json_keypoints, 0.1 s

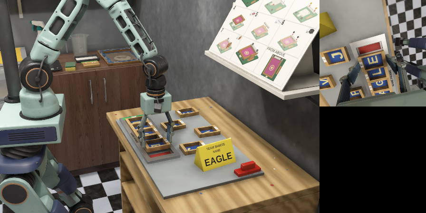R 434 -110 53, 1 1 -100, -98 -20 -1, 89. Camera 256 -1281 723, 15 90 -41, 99 -16 0
{"arm": {"points": [433.1, -111.7, 173.0, 487.1, -99.3, 53.4, 380.4, -121.5, 52.6]}}

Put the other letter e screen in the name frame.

{"arm": {"points": [433.2, -110.7, 166.0, 485.1, -98.7, 46.5, 383.1, -120.3, 45.5]}}
